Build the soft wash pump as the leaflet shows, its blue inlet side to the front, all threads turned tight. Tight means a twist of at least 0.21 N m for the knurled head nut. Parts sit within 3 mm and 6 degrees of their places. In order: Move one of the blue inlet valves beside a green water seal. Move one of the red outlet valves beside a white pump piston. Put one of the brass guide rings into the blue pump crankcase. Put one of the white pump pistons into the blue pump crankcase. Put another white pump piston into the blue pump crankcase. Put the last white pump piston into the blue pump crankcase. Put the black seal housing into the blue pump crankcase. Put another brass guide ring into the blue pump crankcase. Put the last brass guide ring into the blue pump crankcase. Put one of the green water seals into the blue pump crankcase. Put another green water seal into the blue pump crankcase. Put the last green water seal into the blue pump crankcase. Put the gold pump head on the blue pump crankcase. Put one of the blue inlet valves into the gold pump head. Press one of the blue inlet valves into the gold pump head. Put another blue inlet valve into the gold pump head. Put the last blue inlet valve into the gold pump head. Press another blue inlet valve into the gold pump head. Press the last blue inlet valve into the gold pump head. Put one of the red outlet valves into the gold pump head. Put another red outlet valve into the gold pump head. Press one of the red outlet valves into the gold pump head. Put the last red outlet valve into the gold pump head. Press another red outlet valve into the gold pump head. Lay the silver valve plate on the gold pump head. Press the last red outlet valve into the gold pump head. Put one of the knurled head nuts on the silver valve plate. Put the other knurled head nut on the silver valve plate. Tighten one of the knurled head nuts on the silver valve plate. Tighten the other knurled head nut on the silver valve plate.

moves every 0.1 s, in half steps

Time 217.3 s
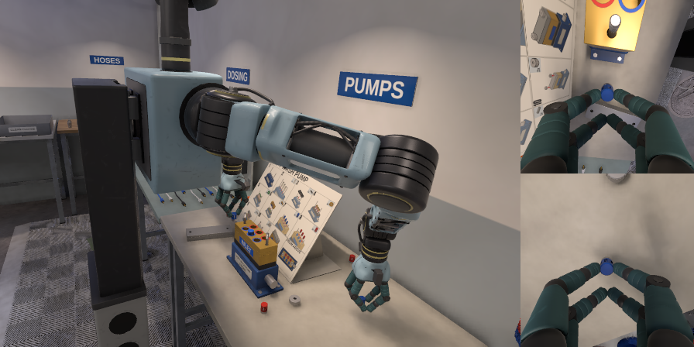C519 R573640414500600500600500500013t519485630i519514631m481508628r481492628e551541358 L483616489500600500423500436013t519515631i519485631m481493629r481507629e438546550

Rt500508497i500487495m500495498r500505498 L584408461500456500500i500507498m500501500r500499500
Rt500510496i500484493m500491496r500509496 L563414441500456500500t500496499i500506498m500499500r500501500
Ri500485494m500493497r500507497 L536424420500458500500t500497499i500505498
Rt500509497i500486494 L510448405500460500500m500499500r500501500
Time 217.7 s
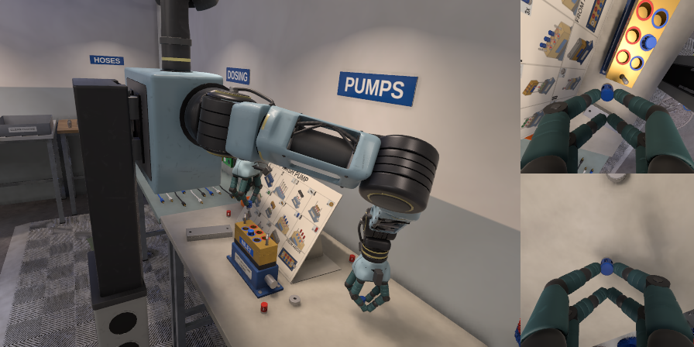C519 R573640414500600500600500500012t519486630i519514631m481506628r481494628e551541358 L493601479500600500441500419014t519515631i519485631m481492629r481508629e454542546

Rt500508498i500486495m500495498r500505498 L487478400501462498500r500501500
Ri500487495 L481514413501466498500i500506498r500499500
Rm500496498r500504498 L483550439498476499500t500495498i500508497m500502499r500498499
Rt500507498i500489496m500497499r500503499 L488566467498484499500
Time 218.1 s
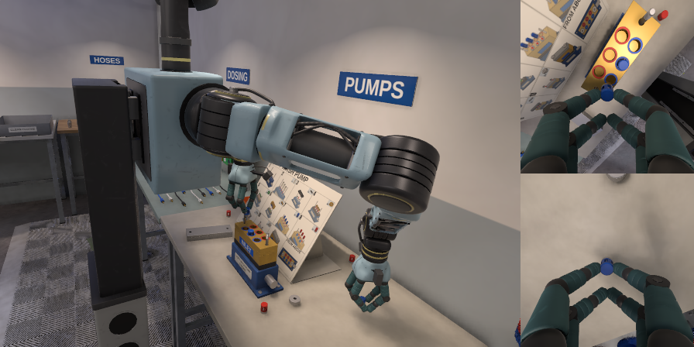C519 R573640414500600500600500500013t519485631i519514631m481506628r481494628e551541358 L491604466500600501456500410013t519515631i519485631m481492629r481507629e467546539

Rt500505498i500491497m500499500r500501500 L494566486t500494498i500509497m500503499r500497499
Rt500504498i500492497m500501500r500499500 L496550495i500510497m500503499r500497499
Rt500504499i500494498m500502501r500498501 Lt500494498m500504499r500496499
Rt500503499i500495498m500502501r500498501
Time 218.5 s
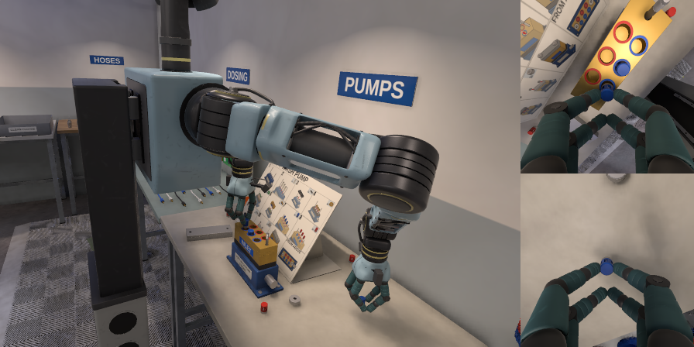C519 R573640414500600500600500500013t519485631i519514631m481508629r481492629e551541358 L490611465500600500458500409013t519515631i519485631m481493628r481506629e467550537

Rt500505499i500492498m500499500r500501500 L498506499m500503499r500497499
Ri500492497 Lt500495498i500509497m500502499r500499499
Rr500501499 Lt500496499i500508498m500501500
Rt500503499i500494498m500502500r500498500 Li500506498m500499500r500501500
Ri500496499m500503501r500497501 L499502502
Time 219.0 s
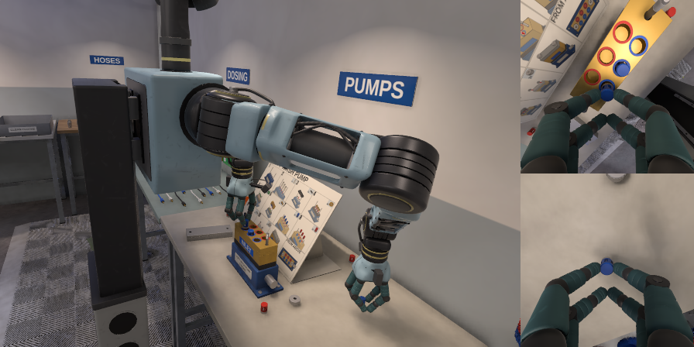C519 R573640414500600500600500500013t519485631i519514631m481508629r481492629e551541358 L490611465500600500458500409013t519515631i519485631m481493629r481507629e467551537

Rt500502499m500504501r500497501 L500502500t500496499m500499500
Rm500502501 Lt500497499r500501500
Rt500503499r500499500 L500506500i500506498
Rt500505498i500493497m500498499r500502499 L500508500i500505498m500499501
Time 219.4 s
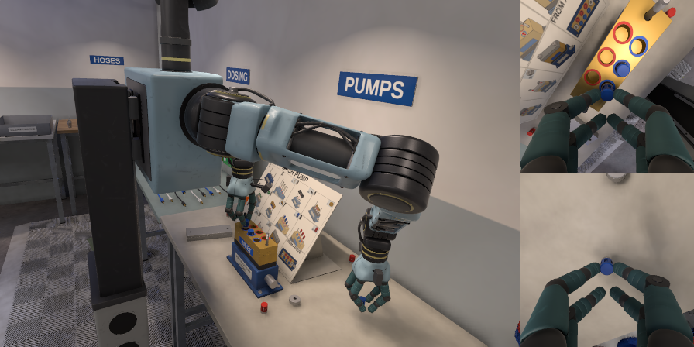C519 R573640414500600500600500500014t519484631i519515631m481511630r481490630e551541358 L491611465500600500458500409014t519515631i519485631m481492629r481508629e467551537

Rt500506498i500491496m500495498r500504498 L499510502t500494498i500510496m500504499r500496499
L497510501t500484493i500524488m500518491r500482491
Rt500507498i501489496m500495498r500505498 L497512501t500474485i500538475m500531478r500469478
Lt500470482i500542468m500534472r500466472
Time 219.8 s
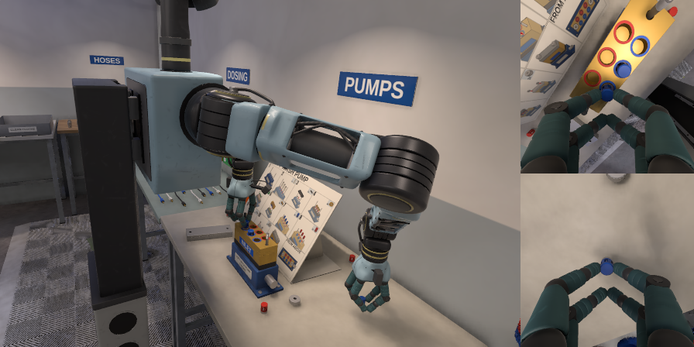C519 R573640414500600500600500500013t519485631i519514631m481507628r481493628e551541358 L491612465500600500458500409011t519514630i519486631m481495628r481505628e467551537

Lr500467473
Li500543467m500534472r500467472
Rt500505498i501491497m500499500r500501500
Li500543466m500534471
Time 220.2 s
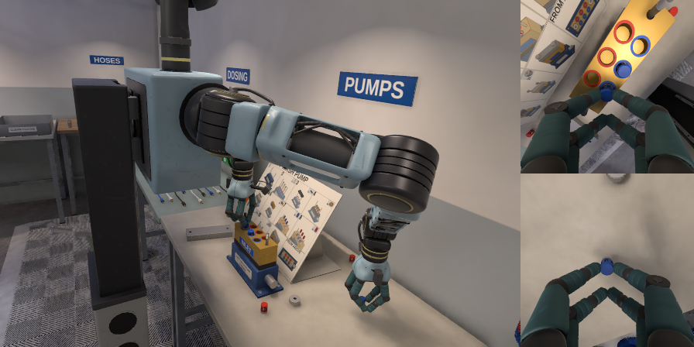C519 R573640414500600500600500500013t519485631i519515631m481507629r481493628e551541358 L491613465500600500458500409010t519513630i519486631m481495628r481504628e467551537

Ri501492497m500501500r500500501
Rt500504499i501493498r500499501 L498502499
Ri501493498 L498494499
Ri501493498 L498492499
Ri501493498 L498492499
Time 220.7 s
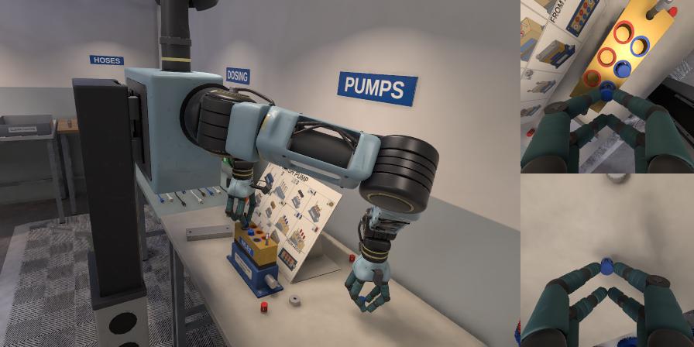C519 R573640414500600500600500500014t519485631i519515631m481508629r481492629e551541358 L491612465500600500458500409010t519513630i519486631m481495628r481504628e467551537

Ri501493498m500501501
Rt500503499i501494498r500499500
Ri501494498m500502501r500498500 L499502502
Ri501495498
Ri501496499m500502501r500498501
Ri501495498m500501500 L500504500
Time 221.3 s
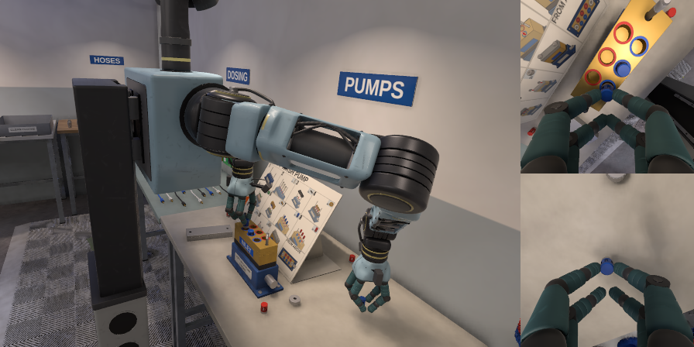C519 R573640414500600500600500500014t519485631i519515631m481510630r481490630e551541358 L491611465500600500458500409010t519513630i519486631m481495628r481504628e467551537

Ri501493498m500499500r500501500 L500506500
Ri501493497 L500508500
Ri501493498 L499510502
Ri501494498 L497512501
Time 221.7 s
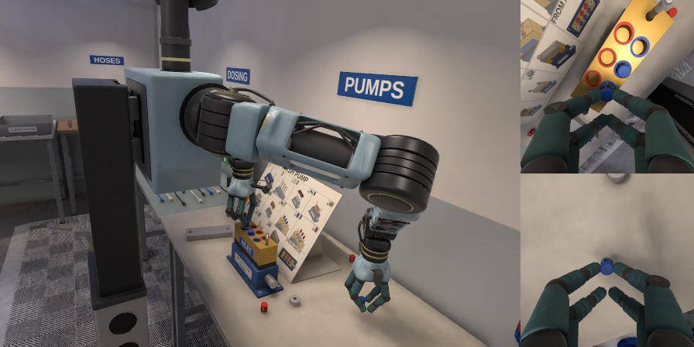C519 R573640414500600500600500500014t519485631i519515631m481509630r481491630e551541358 L491612465500600500458500409010t519513630i519486631m481495628r481504628e467551537

Ri501495498r500499500 L497512501
Ri501495498m500501500
Ri501495498
Ri501495498
Ri501494498r500501500
Rt500505498i501493497m500498499r500502499
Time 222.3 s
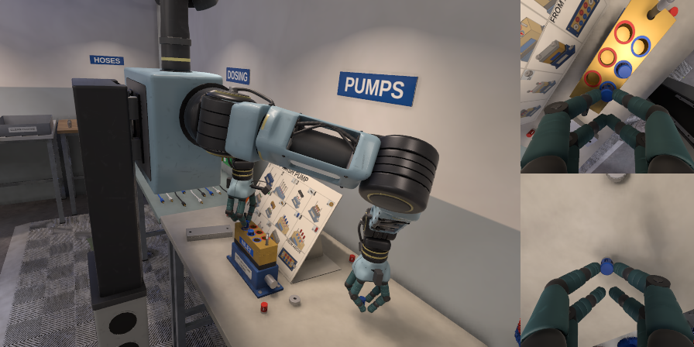C519 R573640414500600500600500500014t519485631i519515631m481510630r481490630e551541358 L491613465500600500458500409010t519513630i519486630m481495628r481504628e467551537

Ri501492497m500497499r500503499
Ri501492497 L498506499
Rt500506498i501490497m500497499r500503499
Ri501490497 L498508499
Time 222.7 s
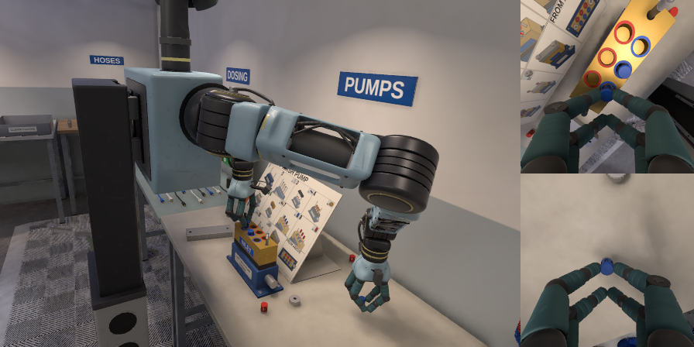C519 R573640414500600500600500500013t519485631i519515631m481507629r481493629e551541358 L491613465501600500458500409010t519513630i519486630m481495628r481504628e467551537

Ri501491497 L498514499
Rt500505499i501491497 L498518499
Ri501492497m500499500r500501500 L498522499
Rt500504499i501493498m500501500r500499500 L498526499
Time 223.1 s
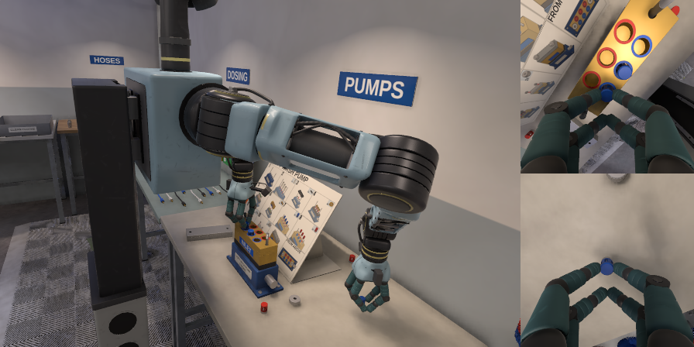C519 R573640414500600500600500500013t519485631i519515631m481507629r481493629e551541358 L491614465501600500458500409010t519513629i519486630m481495628r481504628e467552536

Ri501494498 L498528499
Rt500503499i501495499m500503501r500497501 L498526499
Rt500502499i501496499m500503501
Ri501496499r500497501
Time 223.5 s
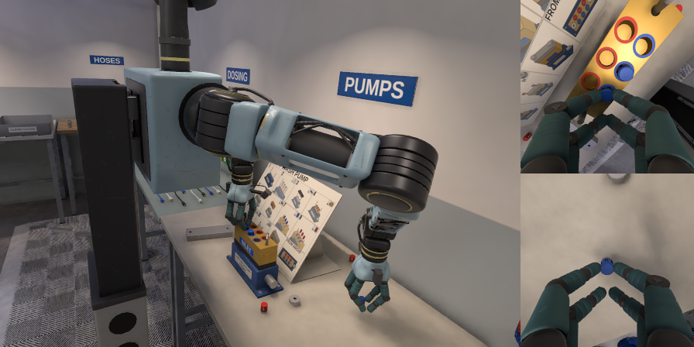C519 R573639414500600500600500500014t519485631i519515632m481510630r481491630e551541358 L491616465501600500458500409010t519513630i519486630m481495628r481504628e466553536

Ri501496499m500502501
Ri501494498m500500501r500499500
Rt500505499i501492497m500497499r500503499
Ri501491496m500496498r500504498 Lt500477488i500535478m500527480r500473480
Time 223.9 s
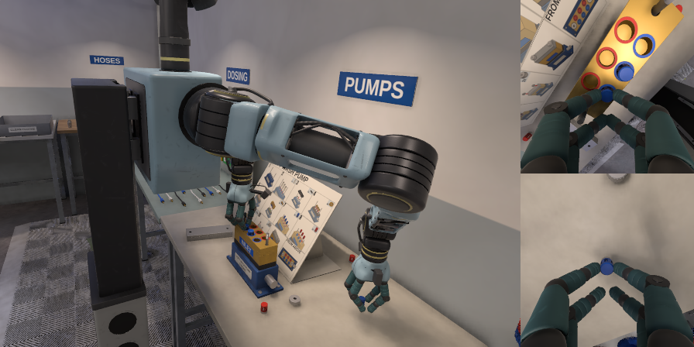C519 R573640414500600500600500500014t519485631i519515631m481510630r481490629e552541358 L491616465502600500458501409010t519513630i519486630m481495628r481504628e466553536

Ri501491497r500504499 L498510499t500492497i500513495m500510495r500490495
Ri501493498m500499500r500501500 L497502501t500501500i500499500m500499500r500501500
Rt499504499i501495499m500501501r500499501 L497498501t500503500i500497500m500497500r500503500
Rt499503499i501496499m500503501r500497501 L497494501t500503500i500497500m500497500r500503500
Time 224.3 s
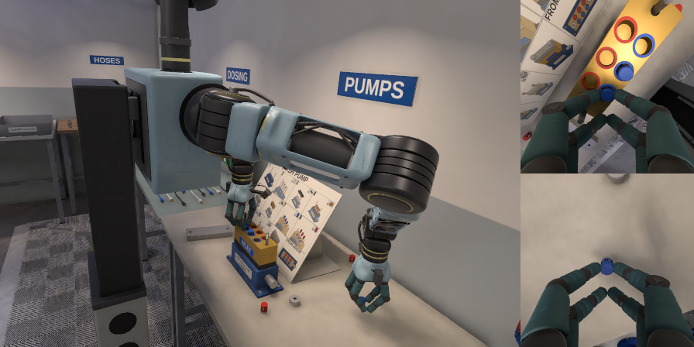C519 R574640414500600500600500500014t519485631i519515632m481508629r481492629e551541358 L491616465501600500458500409016t519516630i519484630m481492629r481507628e466553536

Rt500502499i501496499m500503501 L498484499
Ri501496499m500503501r500497501 L497476494
Ri501496499 L490478481m500495501r500506501
Ri501497499r500498501 L485486469t500501501m500493502r500508502
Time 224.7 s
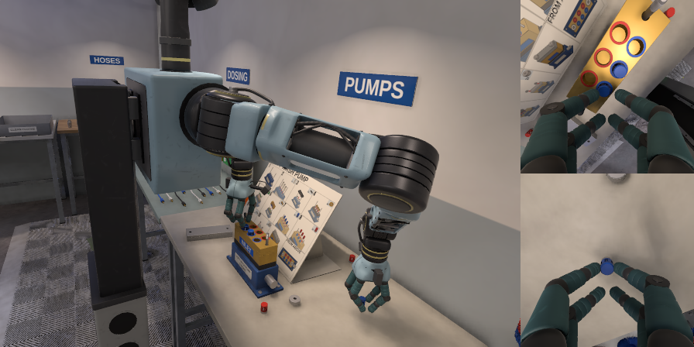C519 R573639414500600500600500500014t519485631i519515632m481511630r481489630e551541358 L490612463500600500458500409018t519517630i519482630m481489629r481510629e468552536

Ri501496498r500499500 L486496475i500499500m500492502r500509502
Ri501495498 L492502485t500502501i500499501m500494502
Ri501495498r500501500 L496508495m500496501
Rt500503499i501494498m500498499r500502499 L497510501r500503501
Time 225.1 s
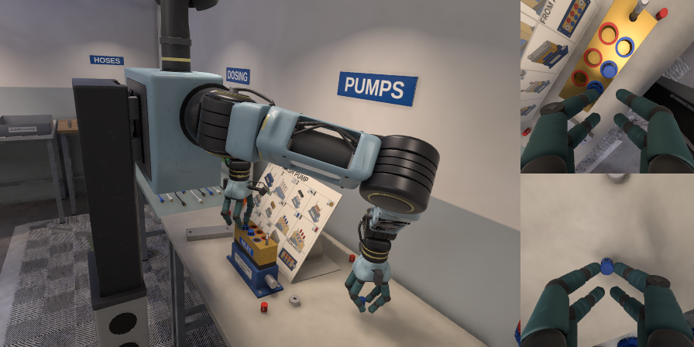C519 R573640414500600500600500500014t519485631i519515631m481511630r481489630e551541358 L489612460500600500458500409021t519519631i519481631m481483631r481517630e470552534

Rt500504499i501493498m500497499r500503499 L497514501m500498500
Ri501492498r500503499 L499516502
Ri501493497 L499518502
Ri501494498r500501500 L498520499
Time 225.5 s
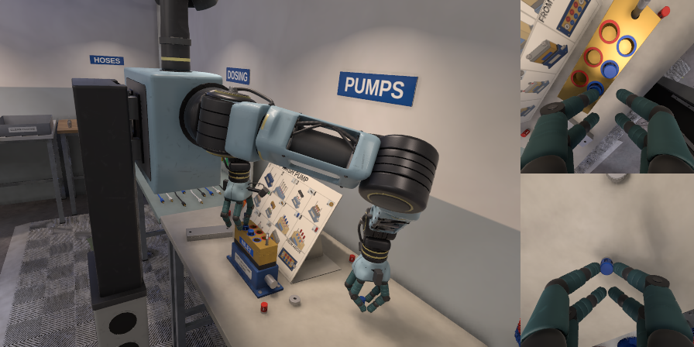C519 R573639414500600500600500500014t519485631i519514631m481509629r481492629e551541358 L489613461501600500458501409020t519519631i519482630m481481631r481519631e469553534

Ri501495498m500501500r500499500 L498524499
Rt500503499i501496499m500502501r500498501 L498528499i500498501
Ri501497499m500503501r500497501 L498528499i500498502
Rt500502499i501497499 L498528499
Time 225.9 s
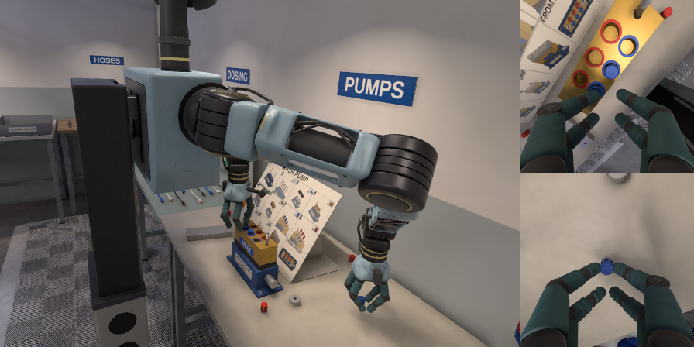C519 R573639414500600500600500500014t519485631i519515631m481510630r481490630e552541358 L489614461502600501458502409019t519519631i519483628m481481631r481519631e469553534

Ri501497499r500498501 Li500497504
Ri501497499 L497524496i500496505
Rt500503499i501494498m500499499r500501499 L497512496i500495506
Rt500505499i501492498m500497499r500504499 L497498496i500494506
